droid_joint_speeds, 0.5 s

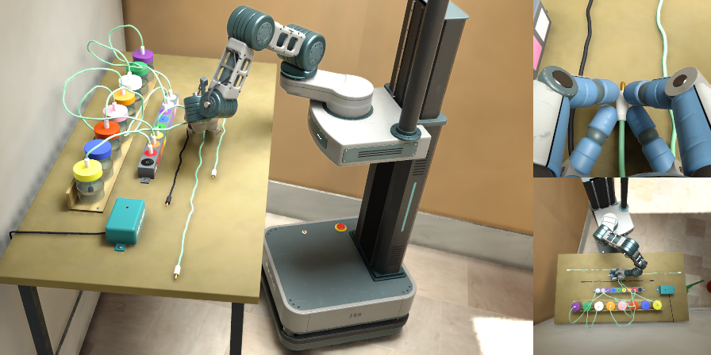R joints 31 -67 53 103 58 54 -123, 479 -123 45, -21 -77 -60, -57 60 -56, 17, tips 0 -17 154, 15 0 154, 0 19 155, -19 0 156. Torso joints 581. Base. Camera 734 1453 1049, -23 -76 -61, -97 24 6

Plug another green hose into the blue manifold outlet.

[-0.05, 0.07, -0.11, 0.02, 0.12, 0.03, -0.15, 0.99, 0.000, 0.003, -0.001, 0.000, 0.000, 0.000, 0.000, 0.000, 0.000, 0.000, 0.000, 0.000, 0.000, 0.000, 0.000, 0.000]
